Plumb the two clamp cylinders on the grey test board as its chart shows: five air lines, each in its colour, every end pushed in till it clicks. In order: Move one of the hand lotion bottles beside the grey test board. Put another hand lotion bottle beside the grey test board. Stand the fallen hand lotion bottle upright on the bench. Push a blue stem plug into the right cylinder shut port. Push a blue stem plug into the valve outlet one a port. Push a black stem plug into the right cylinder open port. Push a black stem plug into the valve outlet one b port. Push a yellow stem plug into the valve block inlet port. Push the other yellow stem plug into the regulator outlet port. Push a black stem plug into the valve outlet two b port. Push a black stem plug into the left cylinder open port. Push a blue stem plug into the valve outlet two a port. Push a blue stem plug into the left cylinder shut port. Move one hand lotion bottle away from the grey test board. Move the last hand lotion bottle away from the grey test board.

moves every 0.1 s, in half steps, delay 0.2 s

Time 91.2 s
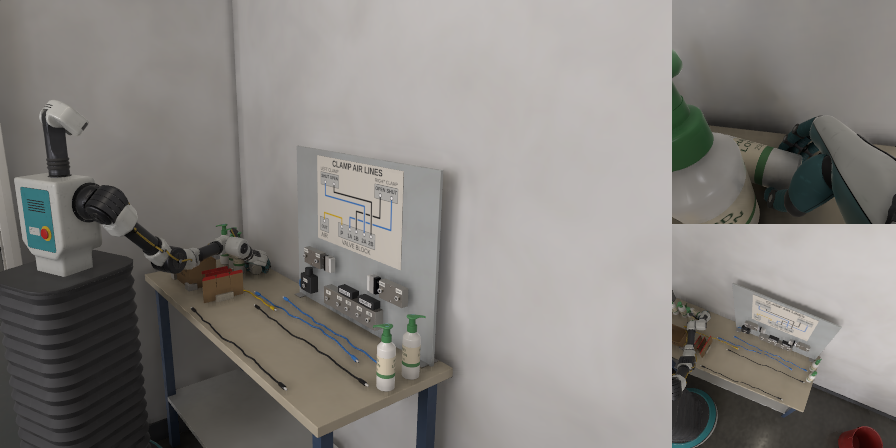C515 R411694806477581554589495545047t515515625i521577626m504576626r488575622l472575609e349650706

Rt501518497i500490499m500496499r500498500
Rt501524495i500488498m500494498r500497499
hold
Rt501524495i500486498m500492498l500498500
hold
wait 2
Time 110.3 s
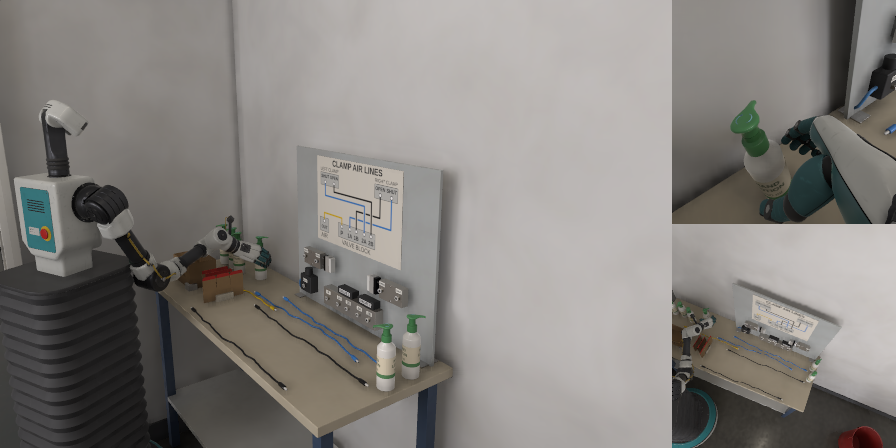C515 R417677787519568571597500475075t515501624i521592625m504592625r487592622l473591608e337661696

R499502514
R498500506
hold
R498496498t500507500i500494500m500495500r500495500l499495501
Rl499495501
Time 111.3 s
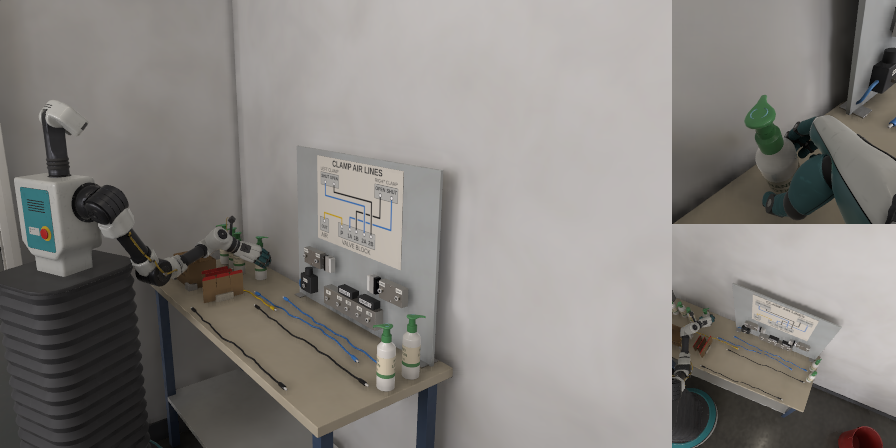C515 R418679790522568570596500470056t515512624i521581625m504583625r487584622l473582611e337659699

Ri500495500m500495500r500495500
Rt500504500i500501500m500495500r500495500
Rt500504500i500502500m500495500r500495500
Rt500505500i500496500m500499500r500495500
Rt501517498i500489499m500495499
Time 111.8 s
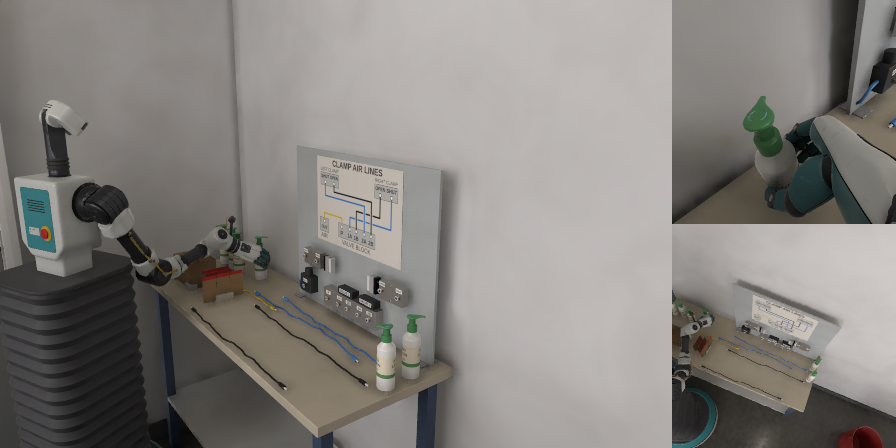C515 R418679790522568570596500470047t515516624i521579625m504578626r487576622l472590609e337659699

Rt502528493i499484497m500492497l500499500
Rt502529492i499483497m500490497
Rt502530491i499481496m501488497r500497500l500499500
Rr500495499l500498501
hold
R498490498m500488497
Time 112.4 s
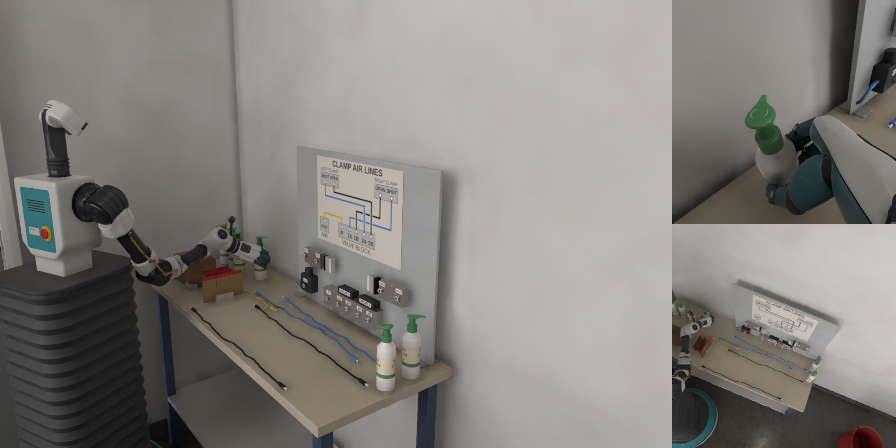C515 R418679790522568570596500470043t516520624i521578625m504578625r487573622l472589609e337659699

R498484498l501501500
hold
hold
hold
R498494500500494500500
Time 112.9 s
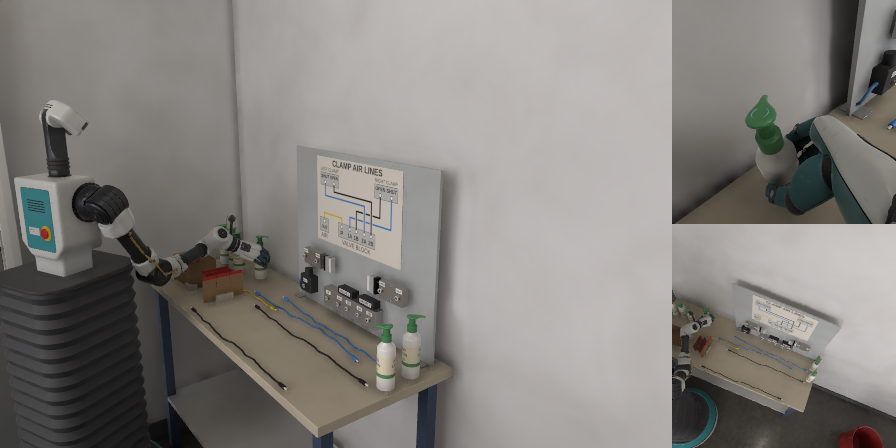C515 R418677790521568570596500470043t516520624i521577625m503578625r487571621l473587610e337659700

R498492500500486500500
R500492500500482498500
R500492498502478498500
R502492498502476500500
R502492498500472500500
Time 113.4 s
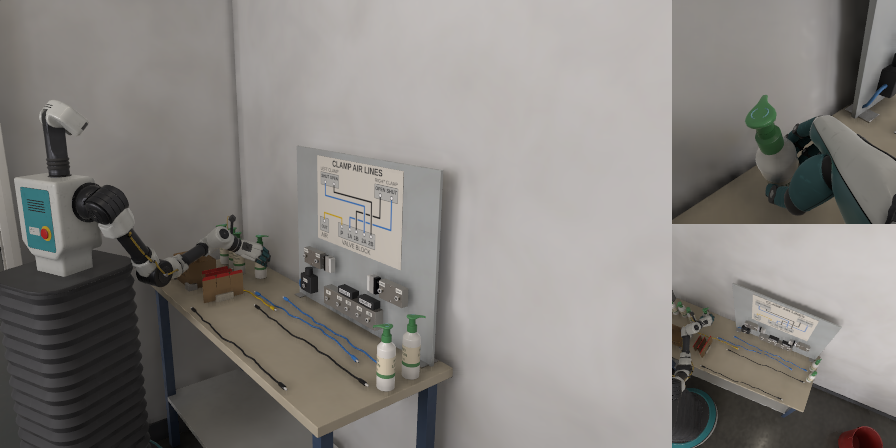C515 R418677790515568572598500480043t516520624i521577625m503578625r487571621l473587610e339660697

R502492500500468500500
R504494500500466500500
R504492500500464498500t501529491
R502492500500462498500
R502490500500460500500
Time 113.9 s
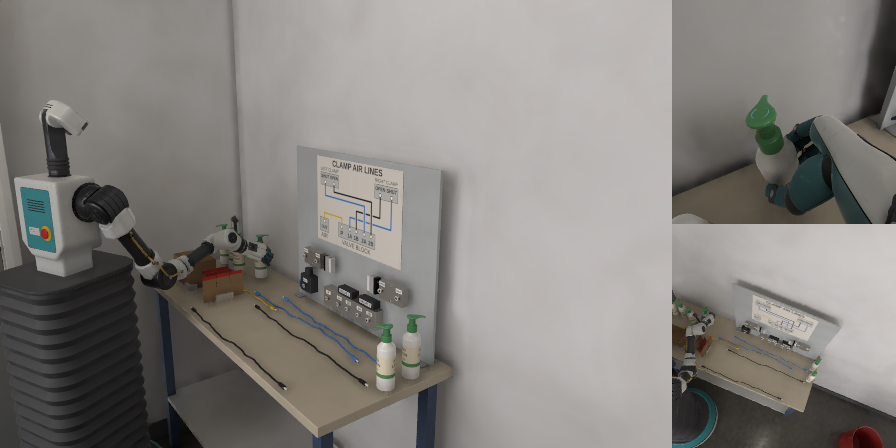C515 R419677790495568573600500506043t516520624i521577625m503578625r487571621l473587610e346661692

R504492502500458500500
R504492502500458500500
R504494502500460500500
R504494500500460500500
R502494500500462500500
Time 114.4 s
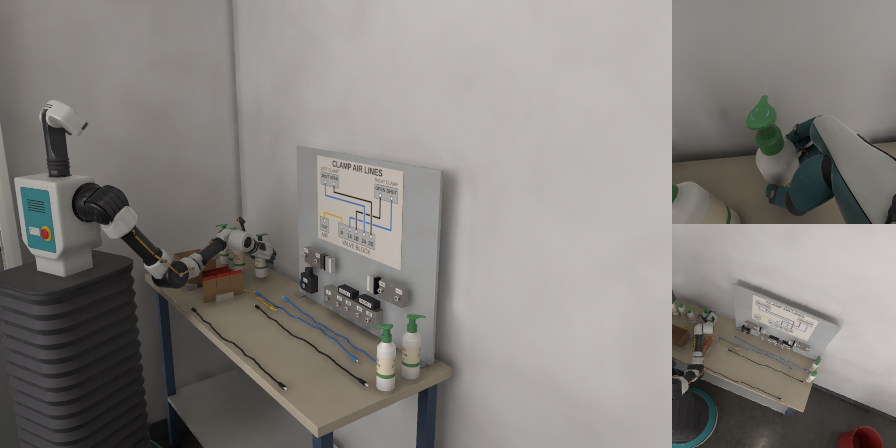C515 R419676791470568567591500540043t515519624i521577625m503578625r487571621l473587610e358657689

R502494500500466500500
R502494502500470500500
R500496502500472500500
R500496500500474498500
R500498500498478498500
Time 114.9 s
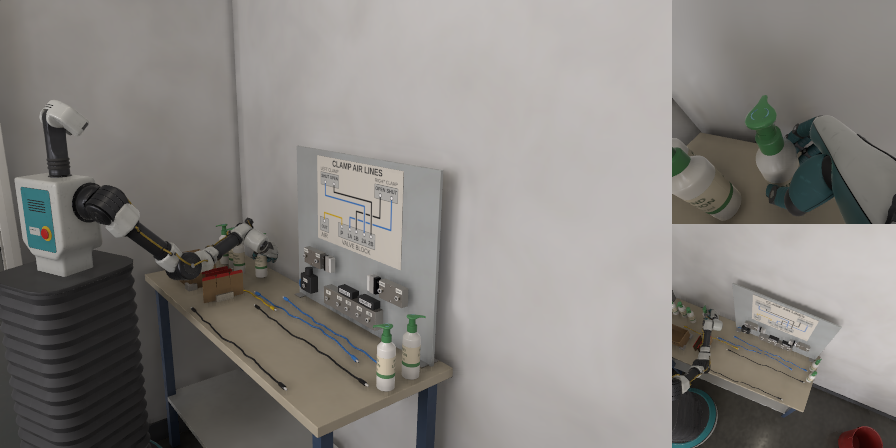C515 R419676791452568555575500566043t515519624i521577625m503578625r487571621l473587610e368649691

R500496500498480498500
R500498500500484500500
R498498500500488498500
R498500498498492498500
R496500498498494498500
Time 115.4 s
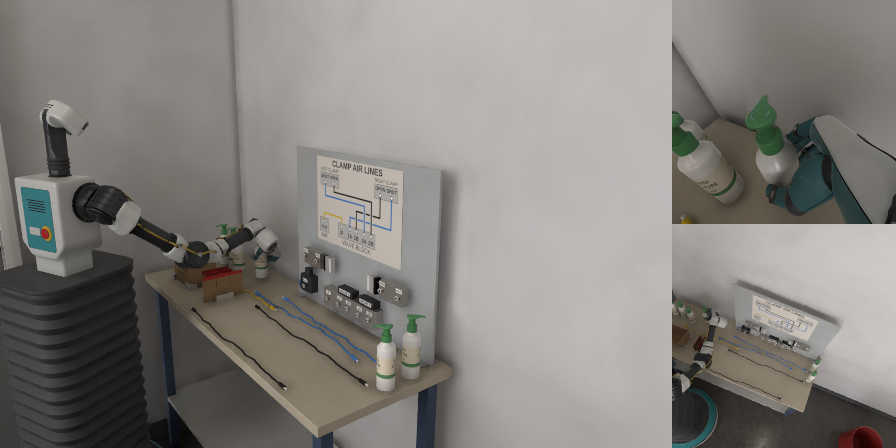C515 R420677791443568545562500578043t515519624i521577625m503578625r487571621l473587610e373641695

hold
hold
R498494500500500498500
hold
hold
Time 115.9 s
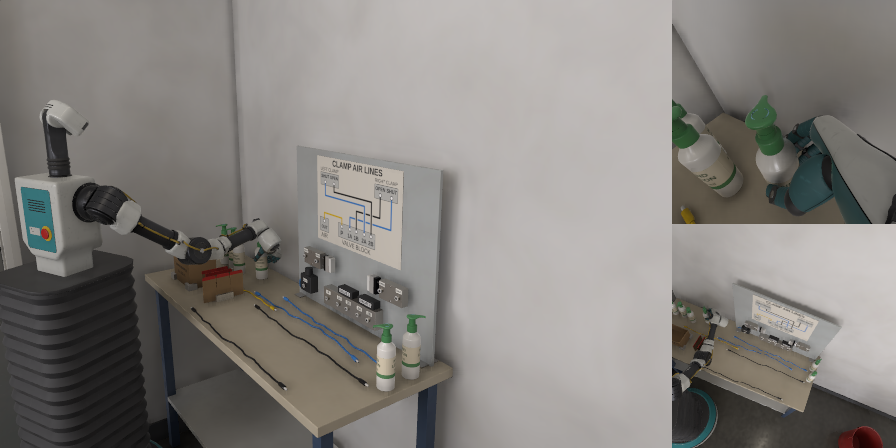C515 R420678791442569543559500580043t515519624i521577625m503578625r487571621l473587610e373640697

R496496498t500515497i500491499m501494499r500499500l500501500
Rt499500500i500499500m500499500r500499500l500501500
Rt500498500i500502500m500502500r500502500l500502499
Rt500497500i500504500m500504500r500504500l500504499
Rt501489500i500511500m500511500r500515500l500507497
Rt501483500i500516500m500515500r501515500l499512495
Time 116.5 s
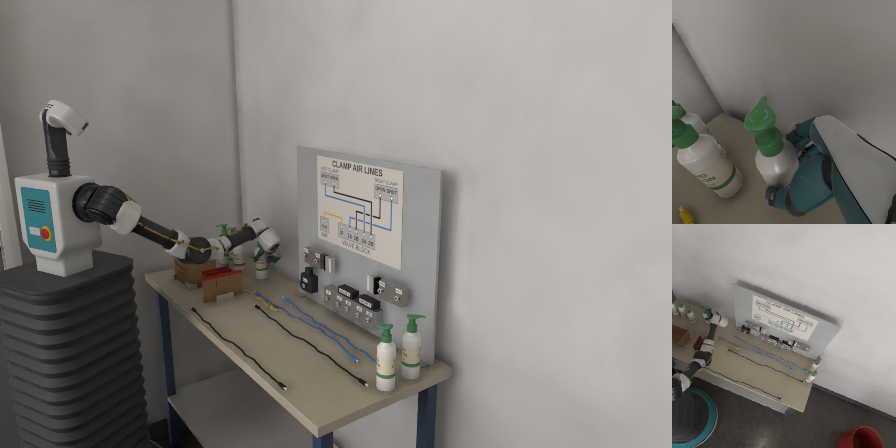C515 R420678791442570543559500580048t515517624i521579625m503579625r487573622l473587610e373640697

Rt500488500i500509500m500509500r501511500
Rr500508500l499506498
Rl499500500
Rl500497501
hold
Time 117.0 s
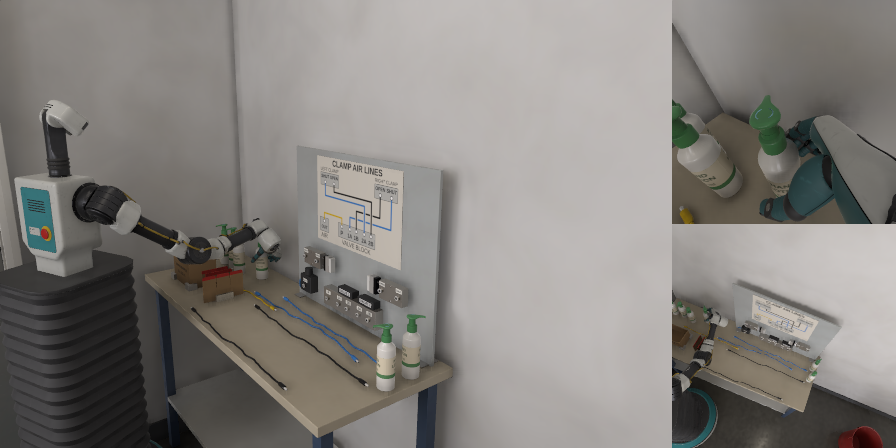C515 R420678791442570542559500581076t515502624i521592626m503593626r488591622l472597606e373640697

hold
R502494494l500499501
R509490487500504500500
R522480476500510498500
R532470467500514498500l500501500
R535460459500518500500
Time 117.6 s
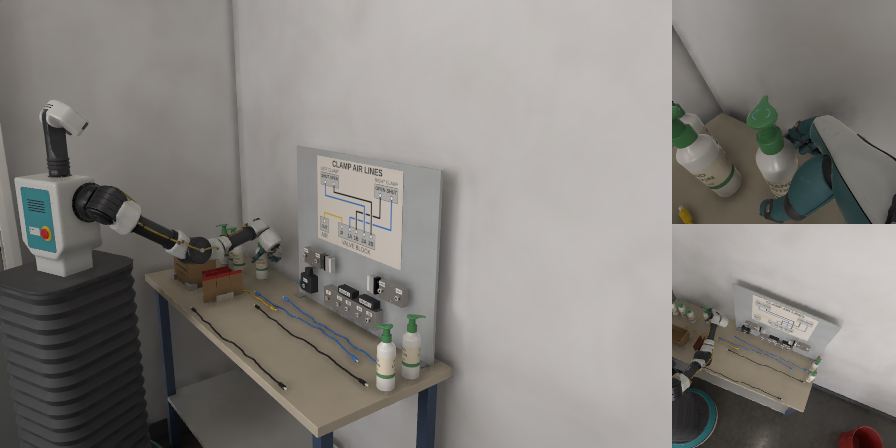C515 R421677790443570543561500579076t515501624i521592626m503593626r487592622l472593608e374641695

R535452457500522500500
R525458464500518500500
hold
R500492496
hold
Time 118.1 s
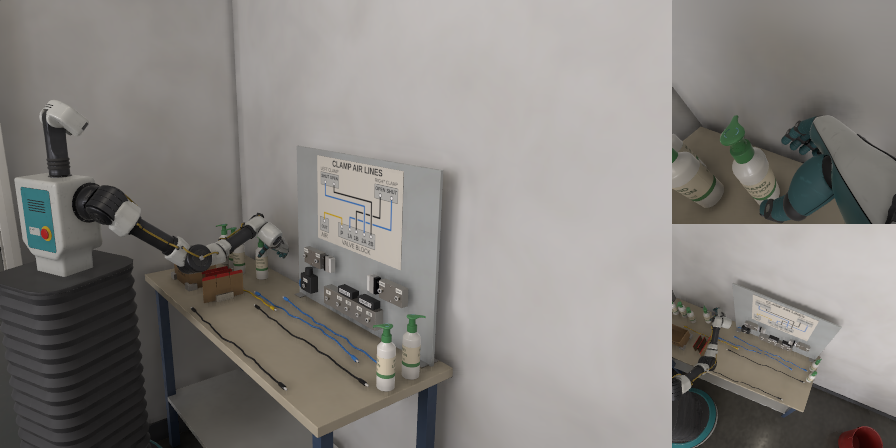C515 R430669781451570551572500569076t515501624i521592626m503593626r487592622l472593608e376644685

hold
hold
Rt500499500i499502500m500494499r500499500
Rt500495500i498507500m501473490r500484497l501493502
Rt500490500i496511499m501459473r501456479l504466499
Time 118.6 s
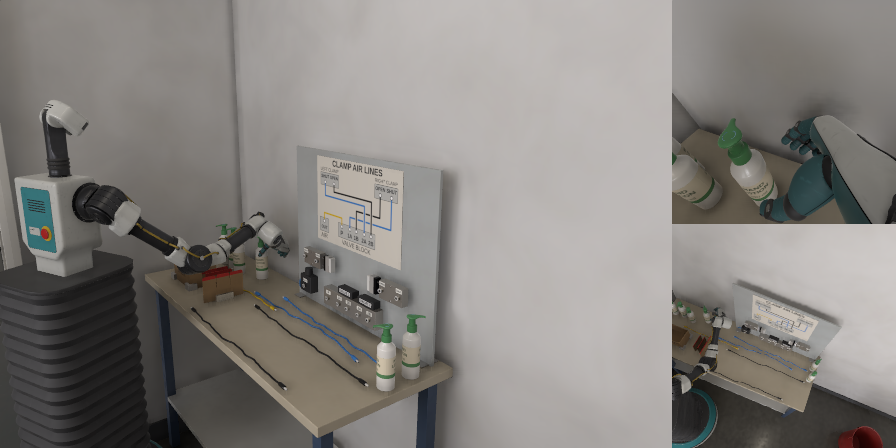C515 R430669781451570551572500569075t515501624i520593626m504591625r487592622l472593608e376644685

Rt500489499i495510498m502463457r502454459l507448478
Rt501492498i497506498m504480466r502470451l505459455
Rr502491467l502484458
Rm500498493l499500476
Rt500499500m500500494l500501493
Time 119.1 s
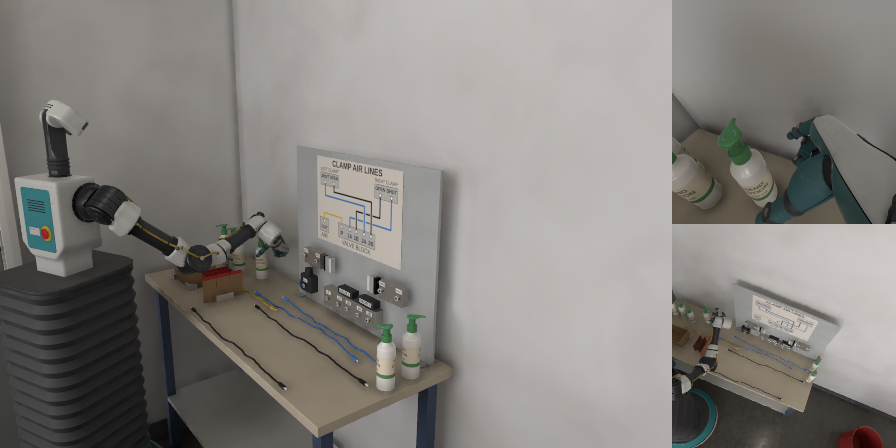C515 R430669781451570551572500569071t515488623i515606624m506544580r489540570l479537569e376644685

Rl501500498
Rm500500498l501500498
hold
hold
hold
hold
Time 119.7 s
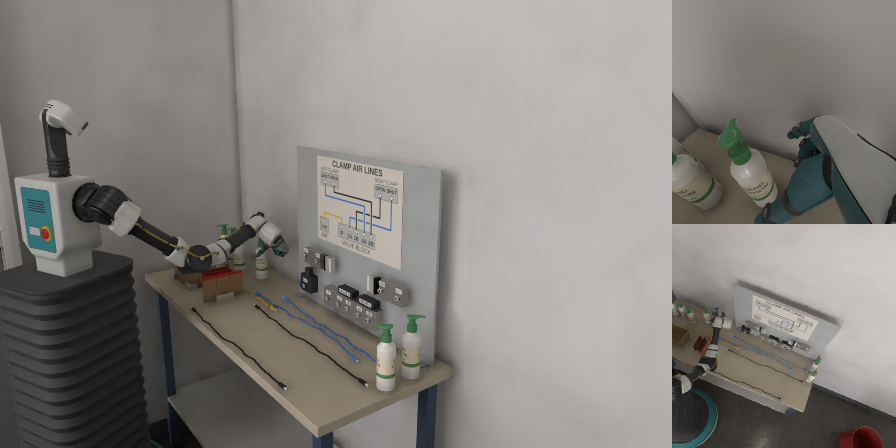C515 R430669781451570551572500569072t515487623i515606623m506544574r490540566l479538560e376644685

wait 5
R498506480496506500500t500506501i500490502
R501516460490512499500t500512502i500481498
R501528438486518497500t500514501i500483496
R500532424484524495500t500511498i500486486
R497536410484528495500t500510491i501489485
R496534402486532495500t500512483i501490489
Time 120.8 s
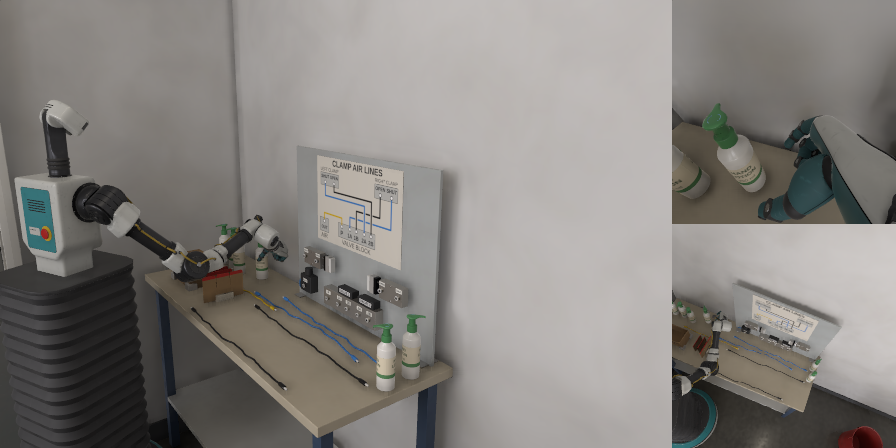C515 R431674770458576550580504560046t516503624i515583618m506544574r490540566l479538560e374650675

R494532398490534495500t500510485i501490496
R494532398494534494500t500511491i500495500
R498532396500532496500t501511497i501495500
R506530399506530496500t501507500i500499500
R532518415504528496500t500500499i501495499m500500499r500500499l500501499
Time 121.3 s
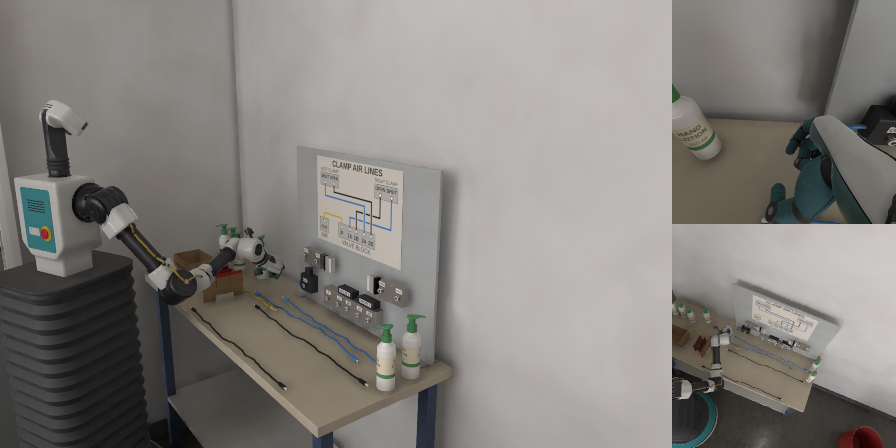C515 R432684745477581554594504534021t516521607i517570608m506544574r490540566l479538560e370656646

R557508437498524494500i500498500m499500500r499500500
R568508467494518494500t500502499m500500501
R559522483492512495500m500500501
R536530495492508497500t501504500
R514532499i501496499m500500499r501500499
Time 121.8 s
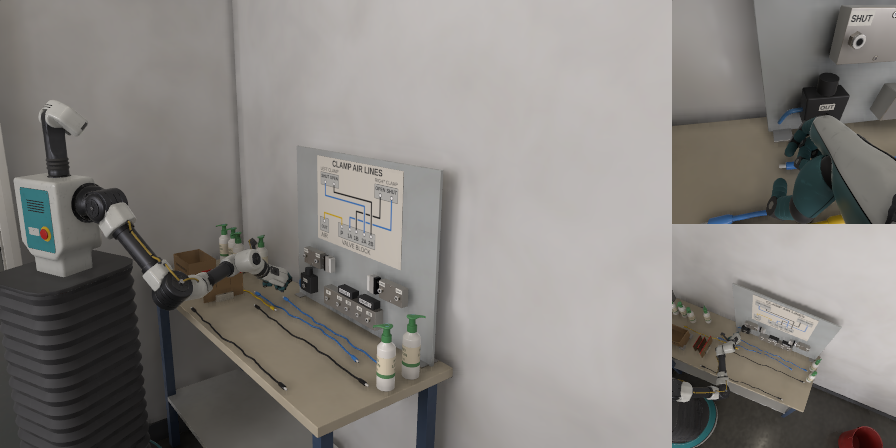C515 R445688730491583556599500516016t517524606i517567608m506543575r490540566l479539559e372652637

R500520500t501507498i502492497m500500497r501500497l500500498
R498506500t500501500i500498500m500500499r501500500l500499500
Ri499504501m500500501r500500501l500500501
hold
hold
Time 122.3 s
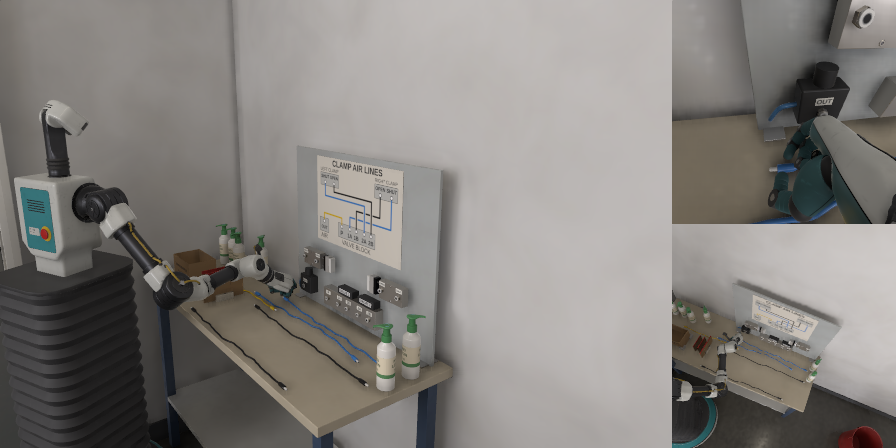C515 R447693730492584554599500515011t517528606i518564607m506543573r491540565l478539559e371654641

hold
hold
R498496502
hold
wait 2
R506510502500492500500t500501500i500499500
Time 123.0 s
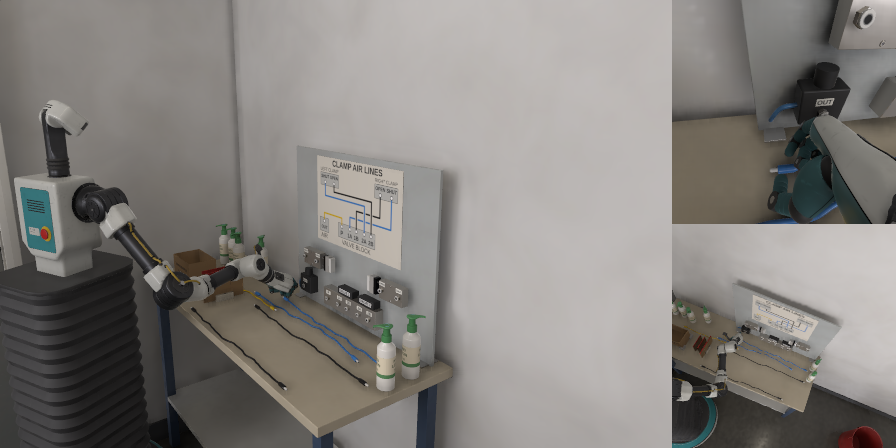C515 R447693730492584554599500515013t517527606i517567608m506543574r490540566l478539560e371654641

R512524503500484500500t501506498i501495498m500500498r500500498l501500498
R516536503500482500500t500502499i500498499m500500499r499500500l501500500
R512538501500486500500t501506498i501494498m500500498r500500498l500500498
R506532502500490500500t500499501i500499501m500500501r500500501l500500501
R502522500t501504499i501495499m500500499r500500499l500500499
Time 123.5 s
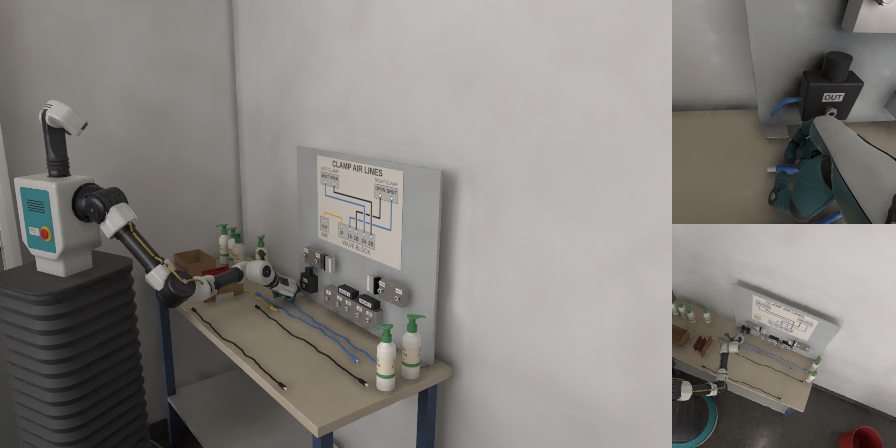C515 R450700731486584553597500525007t518531605i518564606m506543573r490540565l479539559e372654645

R498512500t500497502i500502502m500500502r500500502l500500502
Rt500502501i500497501
Rt499502501i500497501
Rt499504500i500495500
Rt500503500i501495500
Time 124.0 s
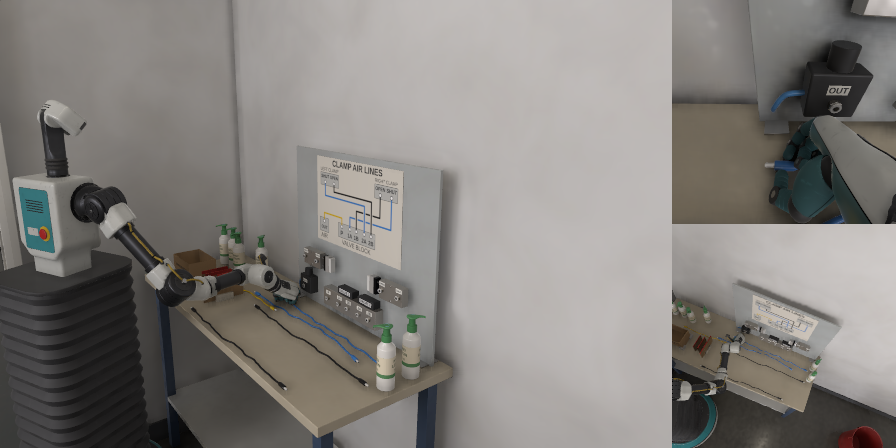C515 R450702731487584552596499527003t518533606i518560608m506543574r490539565l479538558e372654646

Rt500501499i500498499
Rt501507496i501493496m500500497r500501498l500501499
Rt502512493i502488493r500500497l500501498
Rt502513493i503488493m500500497r500500497l501501497
Rm500500497r500500497
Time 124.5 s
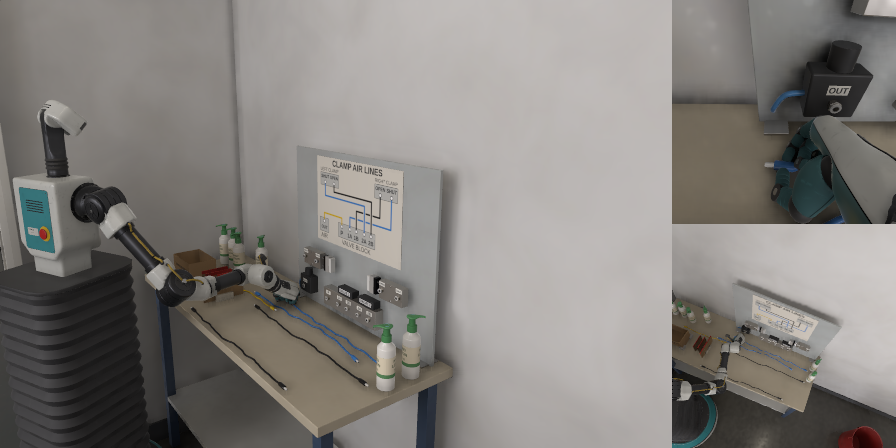C515 R451702731487585552596498527000t518535605i518558608m506543572r490540563l479539557e372654646

Ri500488493m500500497r500500497l500500498
R492504501504500506500t502513493m500500497l500500498
R492494501506500506500i494490494m500500497r500500497
R492484501513500507500
R492476501519500507500t503513493i498487492m500500497r500501498l500501498
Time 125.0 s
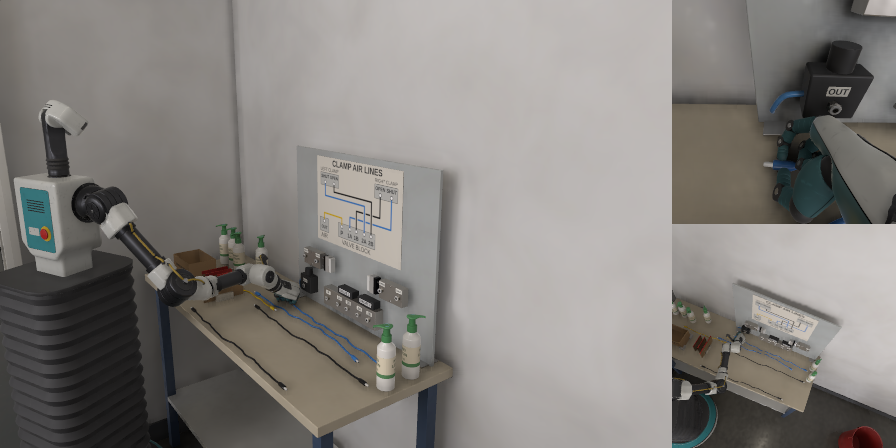C515 R451701731485584552596499528000t516536606i523557608m506543567r491540559l479539554e373654646

R496468498525502508500t502511494i502488492m500500497
R498462500531502508500t502507497i502491495r499501499
R498464498531500510500t502506498i502493496m500501498r499501499l500501499
R496470500529500508500
R496478500521500506500i501493496m500501499r500501499
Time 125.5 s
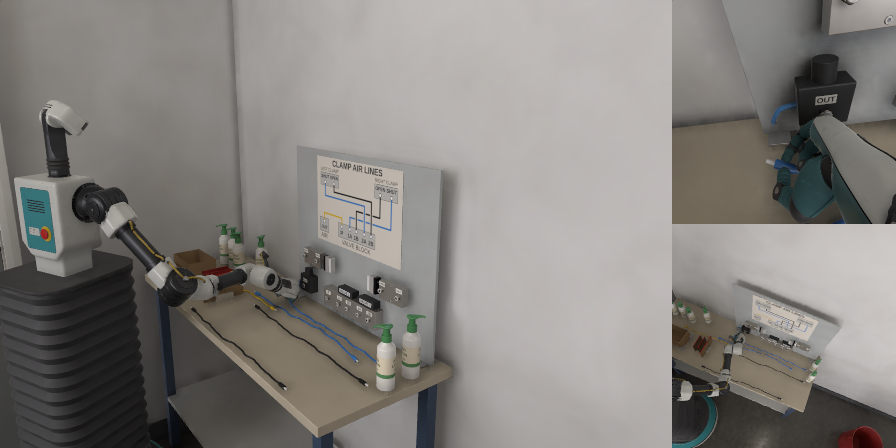C515 R450694731481570569596500527000t517536606i519557609m506544563r490541557l479541552e375650638

Rm500501500r500502499l500501500
hold
hold
hold
R485488517506498506500
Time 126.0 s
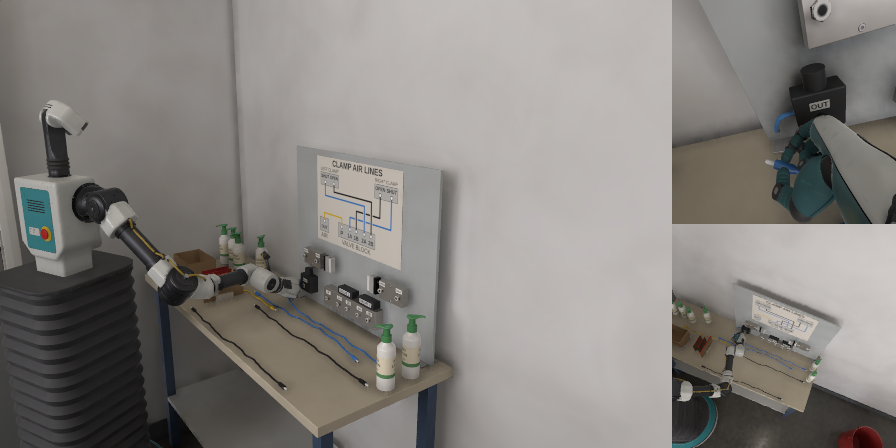C515 R450692731479563575596500527001t517536606i519557609m506545563r490543556l478542551e376648636

R473480534511496511500
R458468553518494519500
R447460562520492523500
R439448571524490524500
R434442573524488526500
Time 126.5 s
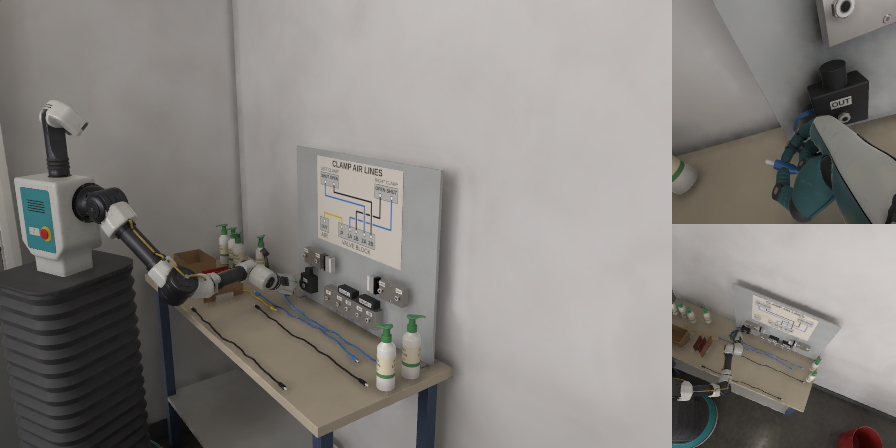C515 R443686741469551580595508531001t517536606i519557609m506545563r490543556l478542551e376649639

R433438571524486526500
R433432569524486524500
R433430565524486524500t501508496i501492495
R433424563522484522500t501506497i501493496
R434422559522482520500t502507497
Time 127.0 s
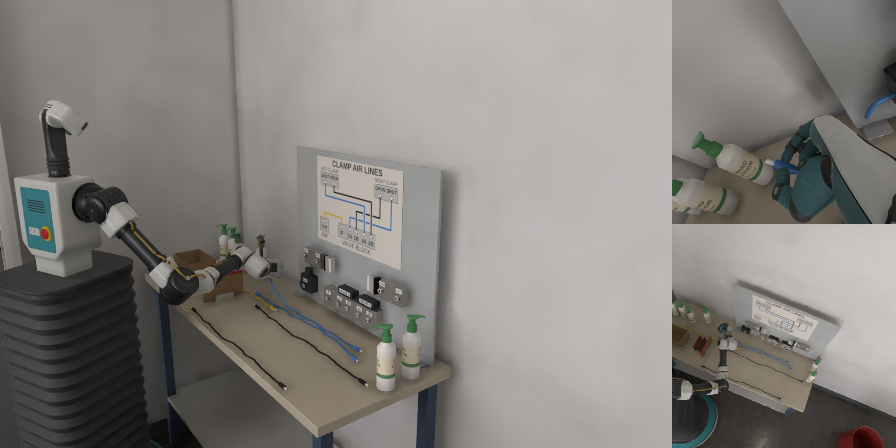C515 R426670759452525584587521544001t517536606i518557609m506545563r490543556l478542551e374652645

R434418557520482519500
R436416553519484517500
R436412551519484515500t501506497
R437410547517484511500
R439406547517482509500
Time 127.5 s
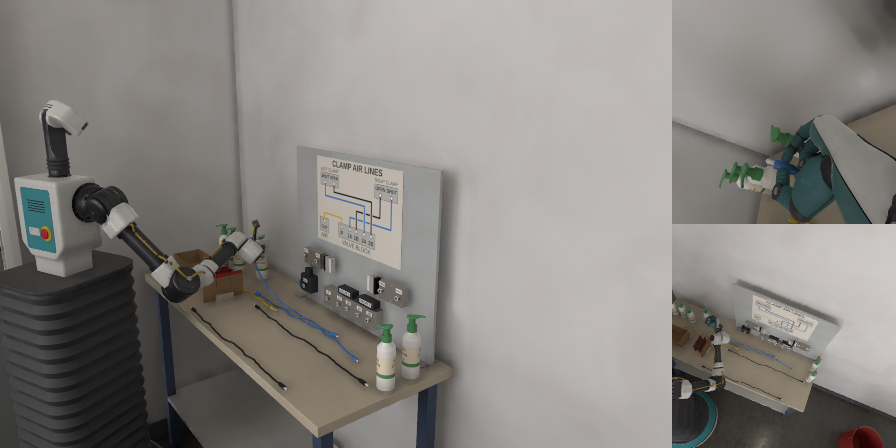C515 R409649773438502578576524560001t517535606i518557609m506545563r490543556l478542551e373654655

R443404545517484507500
R445402542514486505500
R451398540512490501500
R457394539512492499500
R465392539512498495500
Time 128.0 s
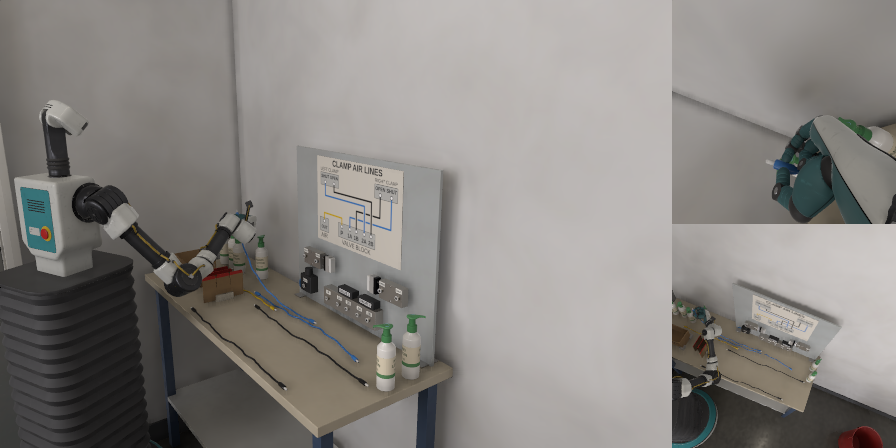C515 R395625784428488569566520572001t517535606i518557609m506545563r490543556l478542551e371655669

R473388540509504491500
R485386537507512489500
R497384534507518487500
R510384529505526488500
R522386524505534488500t501507497
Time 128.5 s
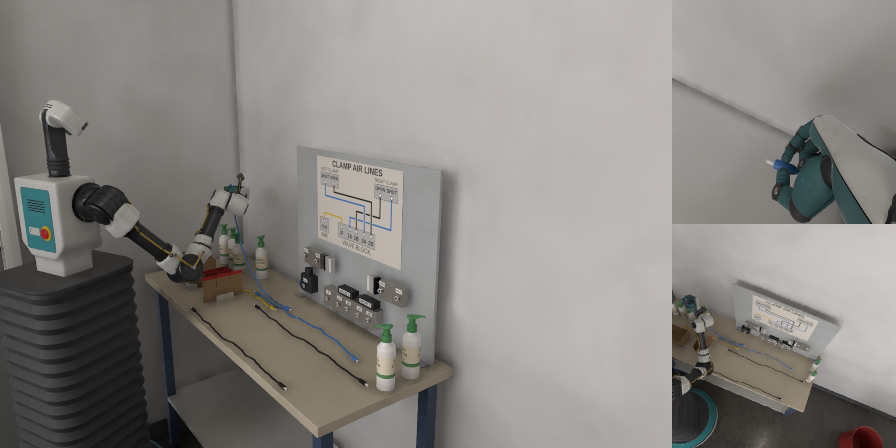C515 R391597794431488571571509570001t517535606i518557609m506545563r490543556l478542551e368650689

R529390514505538490500
R533392505505540492500t501509496i502491495
R530390496506542494500t501510495i502490494
R525386490506540496500t501511494i502489493
R517382483508538497500t502512493i502487492
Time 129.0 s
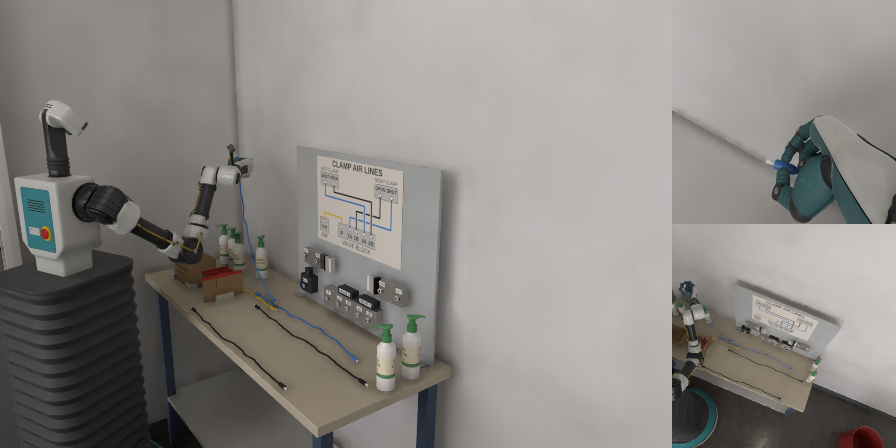C515 R400570798456490589590500545001t517536606i518557609m506545563r490543556l478542551e363640708

R510384477508536499500t502514492i503486491
R504386472510532501500
R498384468510526503500
R489384467510520505500t503514492
R481384467508514505500t503510495i501490494
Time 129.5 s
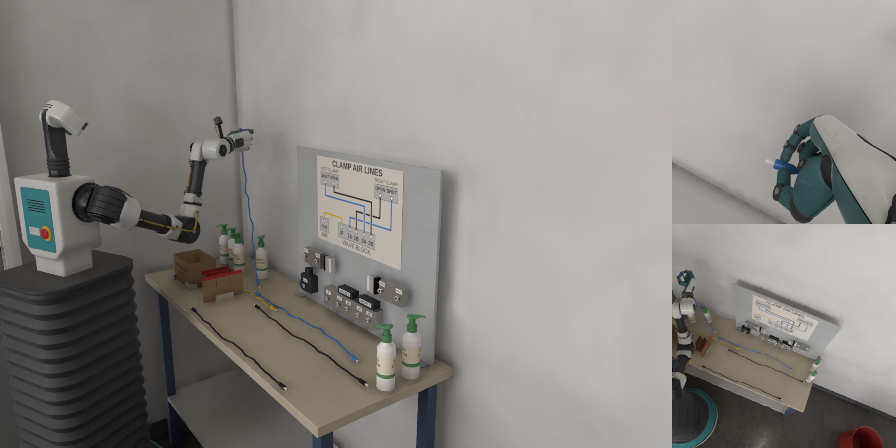C515 R404541793482483597598497517000t516536606i519557609m506545563r490543556l478542551e358624722

R472386470508506505500t503506497i501493496l500500499
R462386473506498504500
R451394484500484502500
R443402490496474500500
R446426496494470498500
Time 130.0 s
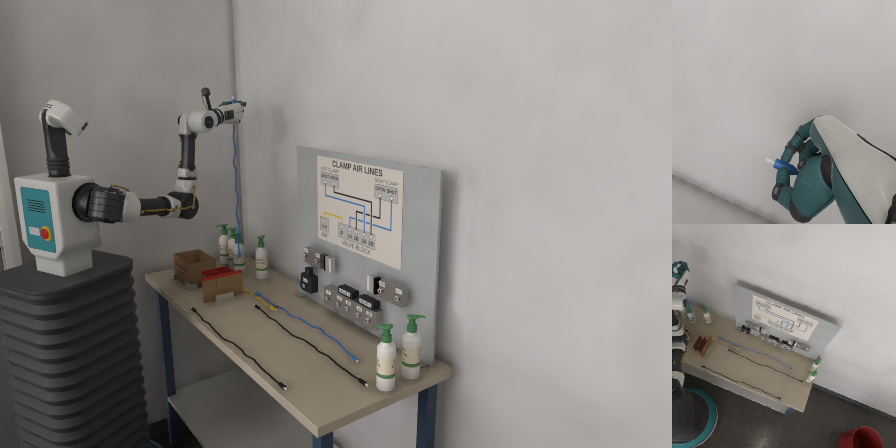C515 R397513786485477596599501516001t517535606i519557609m506545563r490543556l478542550e357602730

R454450500494472496500t501508496i501492495
R466472501496478496500t501509495i501491494l500500501
R476480500496486496500t501508496i501492495
R486490501498492496500t502507497i502494497
hold
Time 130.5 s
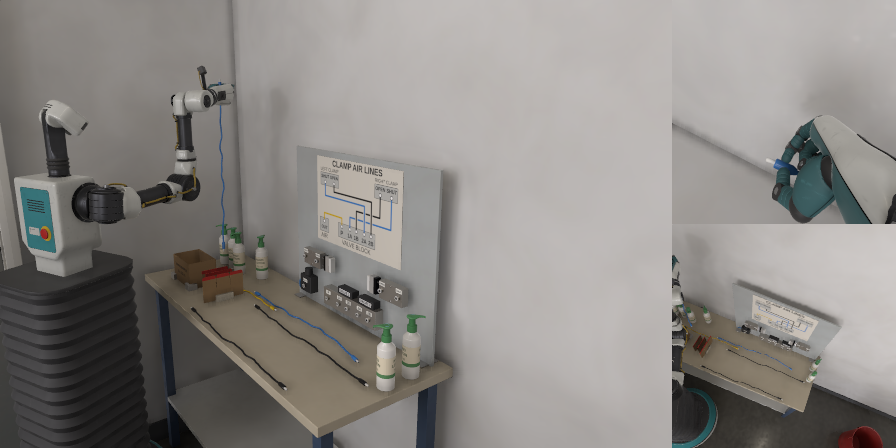C515 R387502786465482592593500536001t517535606i518557608m506545563r490543556l478542551e359590730

hold
R496496498500500500500i500493496
hold
hold
hold
